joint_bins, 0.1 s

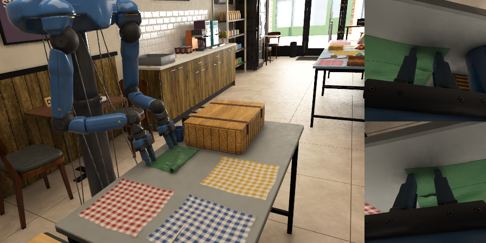R joints -36 -19 112 -12 -77 38, 345 -76 817, 34 0 -94, 0 100 0, 33. L joints -26 -22 114 -9 -74 27, 352 119 817, 34 0 -94, 0 100 0, 31. Torso joints 740. Base. Camera 1115 -1030 1451, -49 80 -34, 87 49 -7

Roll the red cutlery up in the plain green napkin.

127 128 128 127 129 129 89 128 128 128 128 128 128 83 128 128 128 128
